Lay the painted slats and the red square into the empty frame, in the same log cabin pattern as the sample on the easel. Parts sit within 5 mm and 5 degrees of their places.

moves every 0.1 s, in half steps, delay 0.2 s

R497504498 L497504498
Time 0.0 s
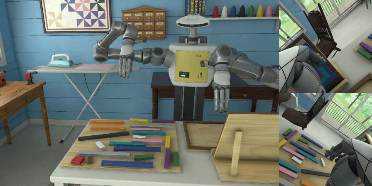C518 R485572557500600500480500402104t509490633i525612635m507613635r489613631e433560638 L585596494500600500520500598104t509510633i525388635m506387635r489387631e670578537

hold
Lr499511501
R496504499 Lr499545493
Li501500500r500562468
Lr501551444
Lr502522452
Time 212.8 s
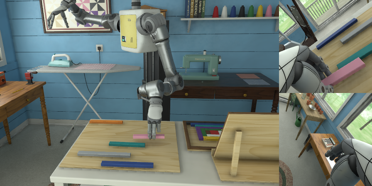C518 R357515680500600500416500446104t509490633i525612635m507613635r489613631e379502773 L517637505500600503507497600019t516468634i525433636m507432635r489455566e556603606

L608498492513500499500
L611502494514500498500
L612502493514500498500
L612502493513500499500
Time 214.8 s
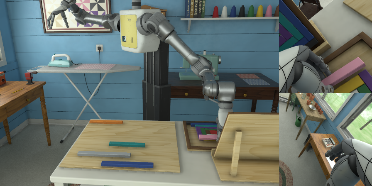C518 R357515680500600500416500446104t509490633i525612635m507613635r489613631e379502773 L594641501503593537509463592019t516468634i526433635m507432635r489455565e592576592

L500524500t499496499
L502518501t499496499
Lt499496499
Lt499496499
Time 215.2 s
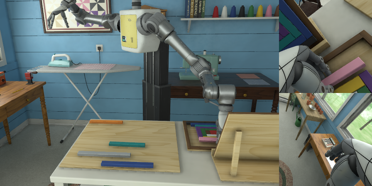C518 R357515680500600500416500446104t509490633i525612635m507613635r489613631e379502773 L594645501502593538507462592019t516468634i526433635m507432635r489455565e591578591

Lt499496499
Lt499496499
Lt499497499i500502500
L504502501t500499500i500501500
L506500502t500501500i500500499m500499500
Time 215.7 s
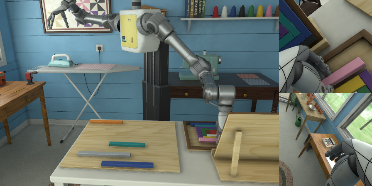C518 R357515680500600500416500446104t509490633i525612635m507613635r489613631e379502773 L594645501502593538507462592019t516468634i526433636m507432635r489455565e591578591

Li500499500
L505500504t500501500i500499500m500498500
L504498505t500501500i500498500
L502496507t499503500i500495500m500496500r500500502
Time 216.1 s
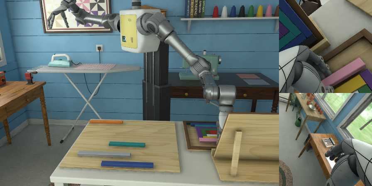C518 R357515680500600500416500446104t509490633i525612635m507613635r489613631e379502773 L595645501502593538507462592021t515469634i526432635m507431635r489455565e591577591

L502498511r500501504
L503500517r500501504
L503502517r500501503
L501502513r500500502
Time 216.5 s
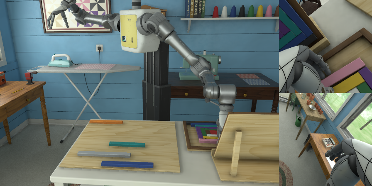C518 R357515680500600500416500446104t509490633i525612635m507613635r489613631e379502773 L596644503502593538507462592029t515472634i526427635m507427635r489456569e592577594

hold
L502502501
L501502496i499501500m500501500
L500498493
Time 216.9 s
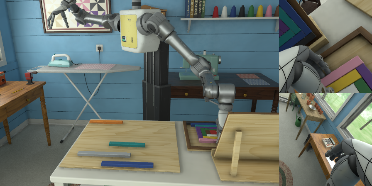C518 R357515680500600500416500446104t509490633i525612635m507613635r489613631e379502773 L596644504502593537507462592030t515472634i526426636m507426635r489456571e592578595

L500490493
L498480496
L487474501497500500500
L472474502496500499500r500500501
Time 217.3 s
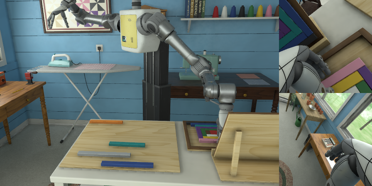C518 R357515680500600500416500446104t509490633i525612635m507613635r489613631e379502773 L595642503502593538507462592029t515472634i525427636m507427635r489456571e593577593

L443482503494502501500
L416488500492502501500
L397496499489500502500
L387500499489500502500
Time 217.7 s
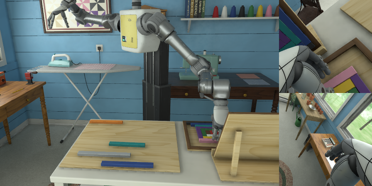C518 R357515680500600500416500446104t509490633i525612635m507613635r489613631e379502773 L584638503502594533508467594029t515472634i525427636m507427635r489456571e591579596

L384502499490502500500
L386502501490502500500
L387502499489500502500
L385500498490500503500
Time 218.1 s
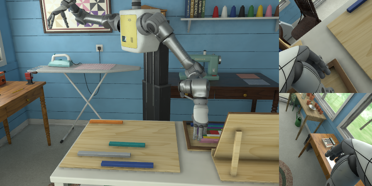C518 R357515680500600500416500446104t509490633i525612635m507613635r489613631e379502773 L560637502502597526509474596029t515472634i525427636m507427635r489456571e582587598

L384502499490502503500
L386502501489502502500
L387502499489502502500
L384502499489500502500
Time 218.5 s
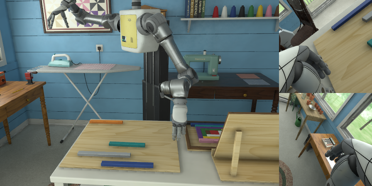C518 R357515680500600500416500446104t509490633i525612635m507613635r489613631e379502773 L536637501502598518509482598029t515472634i525427636m507427635r489456571e571595597

L384504499489500502500
L386508501489500502500
L387510499489502502500
L388512497490502500500
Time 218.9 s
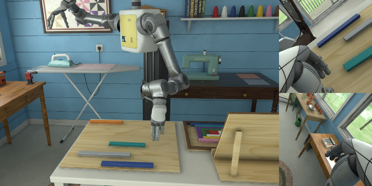C518 R357515680500600500416500446104t509490633i525612635m507613635r489613631e379502773 L511638500501599510510490599029t515472634i525427636m507427635r489456571e556601596

L394514499490502500500
L404514499489500502500
L431512499490500503500
L457508501
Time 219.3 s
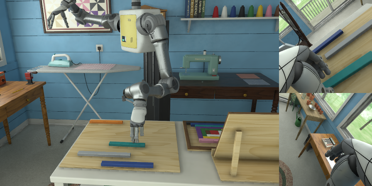C518 R357515680500600500416500446104t509490633i525612635m507613635r489613631e379502773 L489640500501600503511497599029t515472634i525427636m507427635r489456571e541605595

L482506501
hold
hold
hold
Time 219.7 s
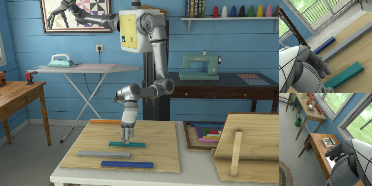C518 R357515680500600500416500446104t509490633i525612635m507613635r489613631e379502773 L482641500500600500511500599029t515472634i525427636m507427635r489456571e536606595

L503502500
hold
hold
L504502498
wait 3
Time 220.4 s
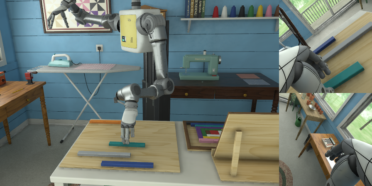C518 R357515680500600500416500446104t509490633i525612635m507613635r489613631e379502773 L483641499500600500511500599029t515472634i525427636m507427635r489456571e537606595

L502512501
L502522501
L502526501
L502524501
hold
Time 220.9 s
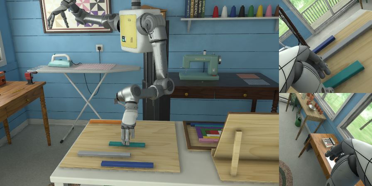C518 R357515680500600500416500446104t509490633i525612635m507613635r489613631e379502773 L483644499500600501511499599029t515472634i525427636m507427635r489456571e536606595

L503506500
hold
hold
Lt500498500i500502500m500501500
Lt501495500i500506500m500504500
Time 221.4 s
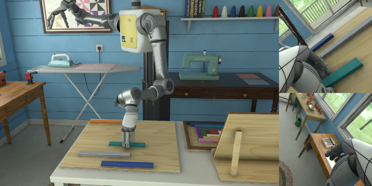C518 R357515680500600500416500446104t509490633i525612635m507613635r489613631e379502773 L483646499500600500511500599029t515472634i525427636m507427635r489456571e536606596

Lm500504500
Lt501496500i500505500m500504500
Lt500499500i500501500m500504500
Lt500498499i500502499m500501500
L502500501t500496499i500503499r500500497
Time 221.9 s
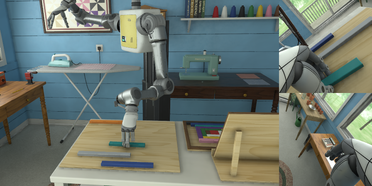C518 R357515680500600500416500446104t509490633i525612635m507613635r489613631e379502773 L483646499500600500511500599020t516468634i525432636m507431635r489456571e536606596

L502486501t501494499i500504499
L503472500500502500500t500495499m500501499r500500497
L510462503500508500500t500496499m500502499r500500497
L522462507503514500500
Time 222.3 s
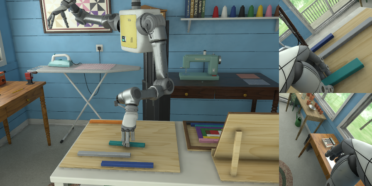C518 R357515680500600500416500446104t509490633i525612635m507613635r489613631e379502773 L483644499500600500511500599019t516467634i526433636m507431635r489456569e537606595

L543472512506524499500r500499498
L561484515507534498500
L573494519508538499500
L579498521508540499500
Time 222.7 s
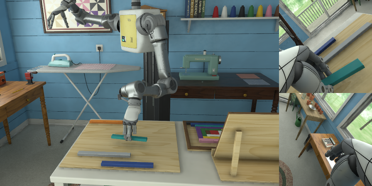C518 R357515680500600500416500446104t509490633i525612635m507613635r489613631e379502773 L489637501501600503524497597019t516467634i526433636m507432635r489455566e548603594

L582500523508540499500
L582502523507540498500
L582502523508540496500
L582502523508540496500
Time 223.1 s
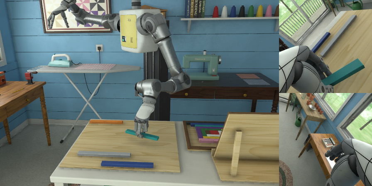C518 R357515680500600500416500446104t509490633i525612635m507613635r489613631e379502773 L505636506505600507550492586019t516467634i526433636m507432635r489455566e570595594

L582502523508540496500
L582502523506540495500
L581502525506540495500
L581502525505540494500
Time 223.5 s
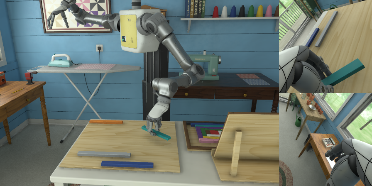C518 R357515680500600500416500446104t509490633i525612635m507613635r489613631e379502773 L522636511511599510572486567019t516467634i526433636m507432635r489455566e588581593

L581502525505538494500
L581502525505538494500
L581504525505540494500
L581506525503540492500
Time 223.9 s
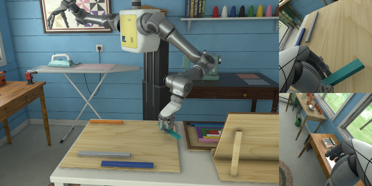C518 R357515680500600500416500446104t509490633i525612635m507613635r489613631e379502773 L539637516518598509588480544019t516467634i526433636m507432635r489455566e601567592

L581510525503538492500
L578512525503538492500
L574514524501540491500
L567514524500538493500
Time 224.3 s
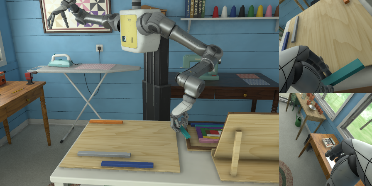C518 R357515680500600500416500446104t509490633i525612635m507613635r489613631e379502773 L556638521525597504595475517019t516467634i526433636m507432635r489455566e608555592

L550512519500530493500
L532508511501520496500
hold
L506502502
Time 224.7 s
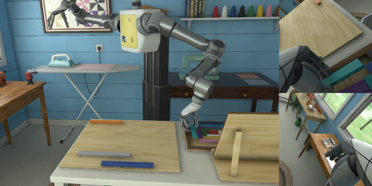C518 R357515680500600500416500446104t509490633i525612635m507613635r489613631e379502773 L568640525530595498595470493019t516467634i526433636m507432635r489455566e610550592

hold
hold
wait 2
L499502502
L498502503
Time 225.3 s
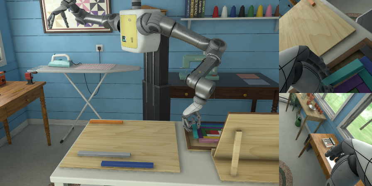C518 R357515680500600500416500446104t509490633i525612635m507613635r489613631e379502773 L569640525530595497595469491019t516467634i526433636m507432635r489455566e611549592

hold
hold
hold
L501512498501498498500
L501524496503494500500
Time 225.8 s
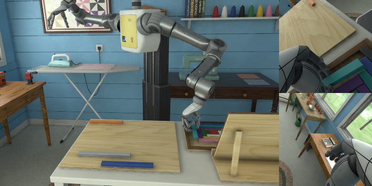C518 R357515680500600500416500446104t509490633i525612635m507613635r489613631e379502773 L569640525530595497595469491019t516467634i526433636m507432635r489455566e610550592

L501524496503494500500
L503518500
hold
hold
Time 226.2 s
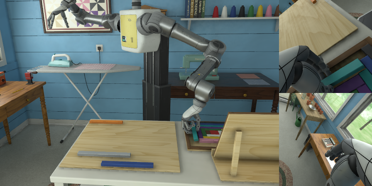C518 R357515680500600500416500446104t509490633i525612635m507613635r489613631e379502773 L569644524531595500595469494019t516467634i526433636m507432635r489455566e609552591

Lt502495499m500499501
L502504501
Lt501496499i499502499
L502504504t500499500i500501500m500500499
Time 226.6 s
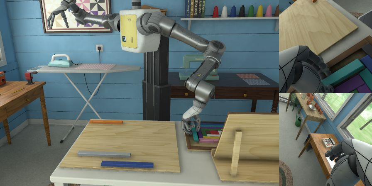C518 R357515680500600500416500446104t509490633i525612635m507613635r489613631e379502773 L569644525531595500595469494018t516468634i526434635m507433635r489455566e609552591

L502502507t500501500i500499500
L505502506m500499500
Lt500501500i500499500m500498501
L505500504i500498500
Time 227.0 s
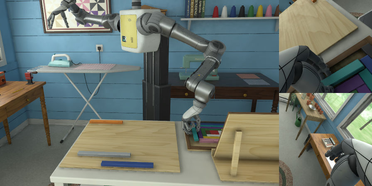C518 R357515680500600500416500446104t509490633i525612635m507613635r489613631e379502773 L569644525531595500595469494020t515469634i526433635m507433634r489455566e609552591

L505502504t500502500i500498500m500497500
L509502501t500501500i500498500m500497500
L510502500
L513502499
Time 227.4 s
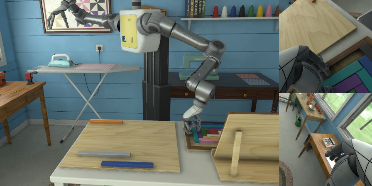C518 R357515680500600500416500446104t509490633i525612635m507613635r489613631e379502773 L570644525531595500595469494024t515470634i526431635m507431634r489455566e609552592

hold
hold
hold
L499504502i500502500m500501500
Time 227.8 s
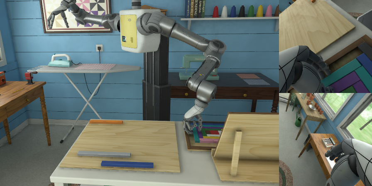C518 R357515680500600500416500446104t509490633i525612635m507613635r489613631e379502773 L571644525531595500595469494026t515471634i526429636m507428635r489455566e610551592

L496502502e499504504
L496492502m500501500
L497480500i500502499
L489474505499494502500i500500499
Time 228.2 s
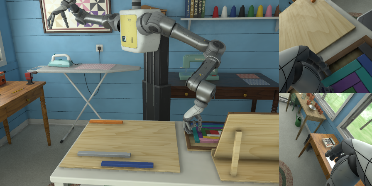C518 R357515680500600500416500446104t509490633i525612635m507613635r489613631e379502773 L571643525531595500595469494025t515471634i526430636m507429635r489455566e609552593

L476474509500486503500i500497500r500501503
L450480518499478504500m500499501r500501504
L426488523500470507500r500501504
L409496530499466509500
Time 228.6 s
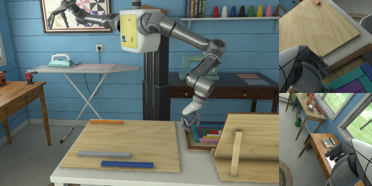C518 R357515680500600500416500446104t509490633i525612635m507613635r489613631e379502773 L565638527530596503595470502026t515471634i526429635m507429635r489456568e611551595

L400500531499464509500r500500502
L398502534497464508500
L399502533497464508500e463574540
L401502534497464508500e453580545
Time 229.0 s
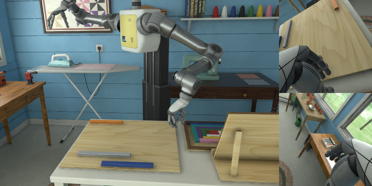C518 R357515680500600500416500446104t509490633i525612635m507613635r489613631e379502773 L544637533523597508593476527026t515471634i526428635m507428636r489456571e607561601

L401502534497464508500e443582545
L400502536495464506500e433584545
L398502534495464506500e423584545
L399502533495464506500e413582545
